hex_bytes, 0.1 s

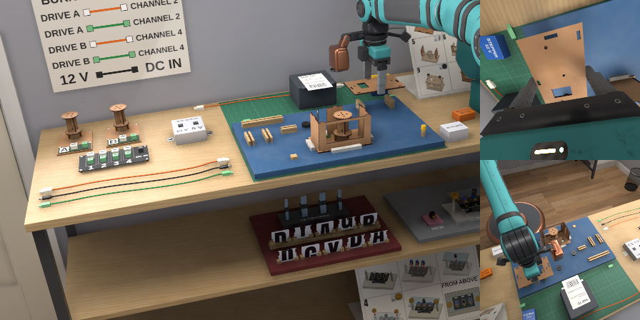R 325 709 1680, 0 100 0, 20 0 -98, 91. Camera 808, -4 48 88, 100 8 0

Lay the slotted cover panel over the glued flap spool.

7388C576C800800800424
